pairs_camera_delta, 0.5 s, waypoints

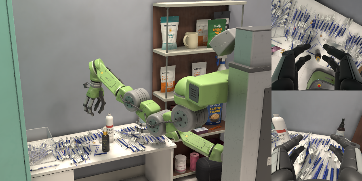R 44 191 2007, -68 -12 72, 73 -22 65, 75, tips 19 -46 146, 18 46 146, -18 45 146, -18 -46 146. L -226 111 1873, -12 91 40, 68 -22 70, 33, tips 18 24 147, 18 -25 147, -18 -24 147, -18 24 146. Camera 867, -1 -96 -29

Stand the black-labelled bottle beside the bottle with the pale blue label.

R: position x=-98 y=+51 z=-137 rotation rx=-0.2 ry=-11.4 rz=-3.0 grip=+1 thumb thumb_x=+0 thumb_y=+0 thumb_z=+0 index index_x=+0 index_y=+0 index_z=+0 middle middle_x=+0 middle_y=+0 middle_z=+0 ring ring_x=+0 ring_y=+0 ring_z=+0 | L: position x=+0 y=+0 z=+0 grip=+1 index index_x=+0 index_y=+0 index_z=+0 middle middle_x=+0 middle_y=+0 middle_z=+0 ring ring_x=+0 ring_y=+0 ring_z=+0
